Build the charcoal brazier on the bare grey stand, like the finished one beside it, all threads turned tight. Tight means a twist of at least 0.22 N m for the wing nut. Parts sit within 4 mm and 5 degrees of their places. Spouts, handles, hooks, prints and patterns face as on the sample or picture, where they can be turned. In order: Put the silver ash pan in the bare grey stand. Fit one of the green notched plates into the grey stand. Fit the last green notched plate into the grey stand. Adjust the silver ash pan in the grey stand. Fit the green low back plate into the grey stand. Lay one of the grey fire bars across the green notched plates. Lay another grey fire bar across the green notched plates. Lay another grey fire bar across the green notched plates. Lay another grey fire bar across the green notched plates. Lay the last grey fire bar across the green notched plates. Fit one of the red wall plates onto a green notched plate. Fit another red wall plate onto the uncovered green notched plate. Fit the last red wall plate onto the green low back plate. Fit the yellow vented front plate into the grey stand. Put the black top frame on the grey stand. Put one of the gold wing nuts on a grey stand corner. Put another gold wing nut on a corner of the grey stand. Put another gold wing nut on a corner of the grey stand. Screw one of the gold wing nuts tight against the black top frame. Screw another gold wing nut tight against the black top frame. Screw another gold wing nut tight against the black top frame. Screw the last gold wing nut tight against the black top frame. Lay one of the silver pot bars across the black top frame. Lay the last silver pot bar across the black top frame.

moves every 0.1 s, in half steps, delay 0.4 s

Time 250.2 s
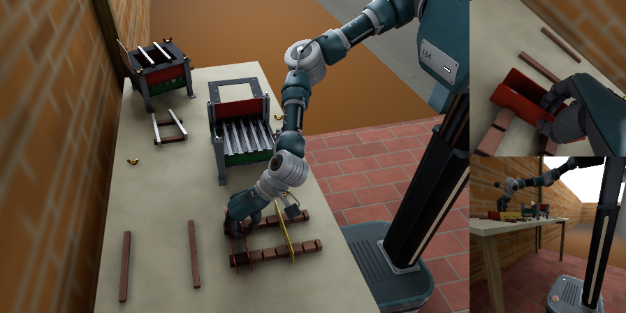C543 R498684369495600499402495482009t515535624i524559625m506558625r490541566l479539560e545610451

Rt500507498i499497499m499496498
Rt503525489i497490495m499489493r500500498l500500498
Rt505539479i496484491m498482489r500500497l500500497
Rt506541475i495481490m497480487l501500497
Rm497479487r500500497l501501497
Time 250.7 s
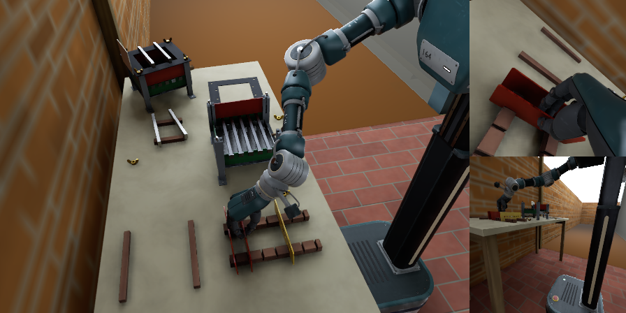C543 R498684369496600499402495482001t515537625i524553625m507553626r490541566l479539560e545610451

Ri497480490r500500497
Ri495481490l500500498
Rm498479486r500500497l500500498
hold
Rr500500497l500501498
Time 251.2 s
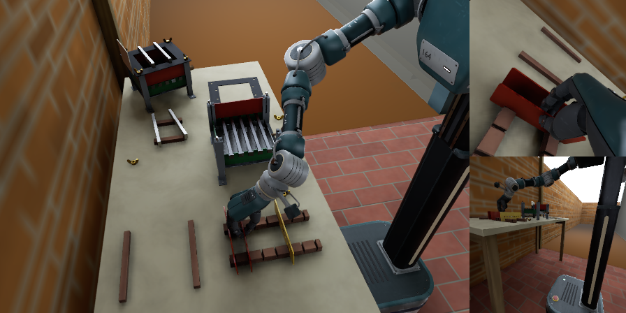C543 R498684369496600499402496482000t515541623i523552625m507552625r490541563l479539556e545610451

hold
R502496498
Rr499501499l500501499
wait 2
R504478500r500501499l500501499
R504456502500498500500e485476511
R503444514500490502500e477466532
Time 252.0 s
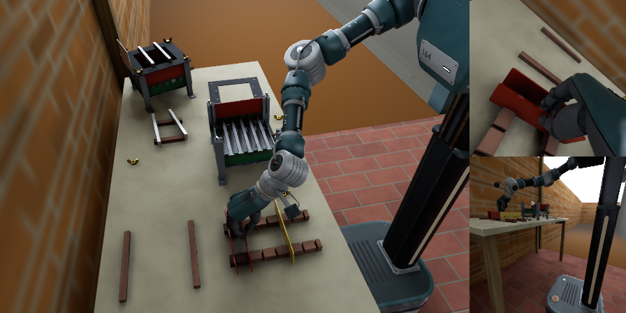C543 R497684369496600499402495482000t515541623i524552625m506552625r491540558l479540552e545610451

R506444529500480502500
R506448545500472500500
R508454553500466500500
R507456557500462502500
R510456555500460502500
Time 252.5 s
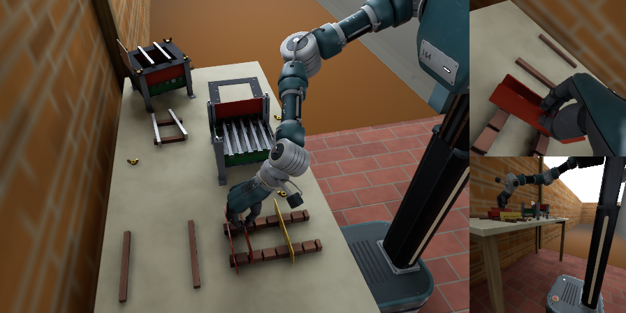C543 R498675371495600499403494477000t516541623i524552625m506552625r490542556l478542551e542606454

R508456555500462500500e495456584
R508458555498462500500e498452576
R508458555498462502500
R510458555500462502500
R510456555500462500500
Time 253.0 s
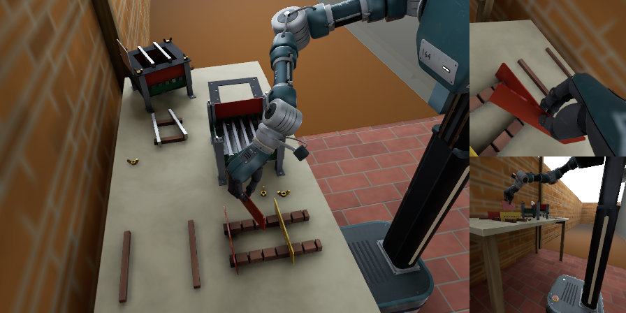C543 R499663385494600497416493447000t516541623i524552625m506552625r490542556l478542551e538598477

R508458555500460500500
R508458555498460500500
R508458555498462500500
R508456555500462500500
R508456555500462500500
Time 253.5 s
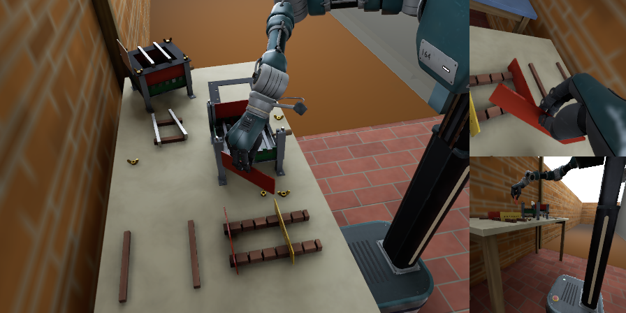C543 R501652400495600494439492421000t516541623i524552625m506552625r490542556l478542551e539585497

R508458555498462500500
R508460553498460500500
R508468553498460500500
R508480553498460500500
R508498553500462500500
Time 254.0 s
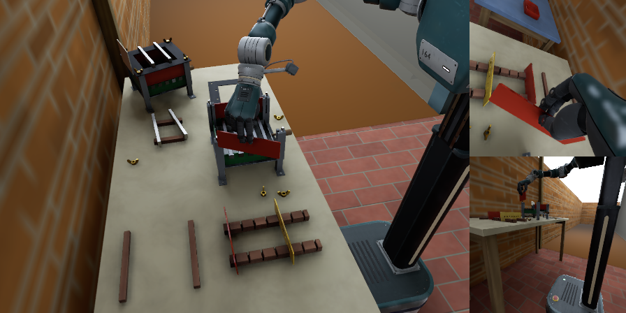C543 R502641415496600491471490405000t516541623i524552625m506552625r490542556l478542551e545575512

R508508551500464500500t505539477m498478486r500501499e507516509
R507514539500472498500e504510504
R504514526500480500500
R505508512500488500500
R504500502
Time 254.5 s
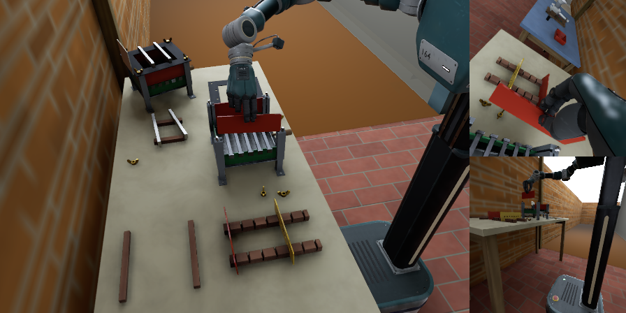C543 R504637430500599489506489401000t516541623i524552625m506552625r490542556l478542551e551580521

hold
hold
hold
hold
R502500498
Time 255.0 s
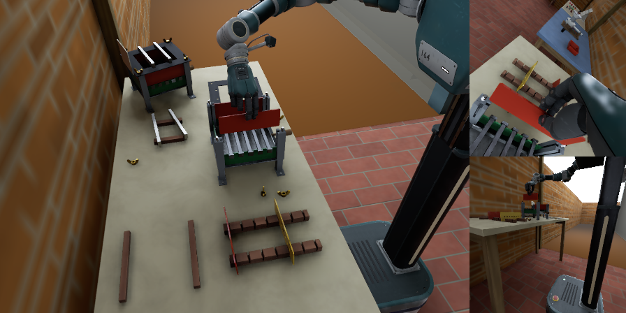C543 R504639435502599488519488403000t515540623i524552625m506552625r490543556l478542551e552582522

hold
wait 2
R504504498500500502500
R506510496
R504514498
R504514498
